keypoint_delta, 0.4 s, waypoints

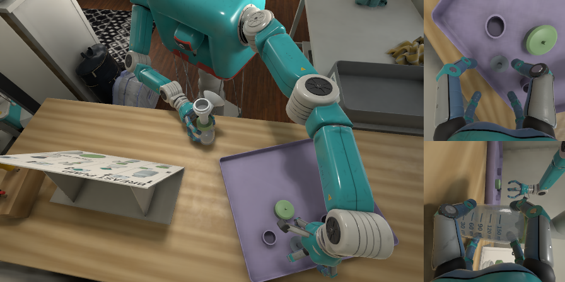R -44 610 385, 63 15 -76, -49 -69 -54, 75, tips 0 -48 123, 43 0 123, 0 41 122, -46 0 122. L 221 569 10, 1 100 -8, -40 8 91, 78, tips 0 46 123, 46 0 123, 0 -46 123, -45 0 123. Base. Camera 663, -3 87 49, 100 3 0

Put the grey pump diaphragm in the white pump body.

R500502500493488491507509507t500532492i450508473m504451475r548509480 L501523505511498476490502523t500486500i486500500m500514500r514500500 B500500500
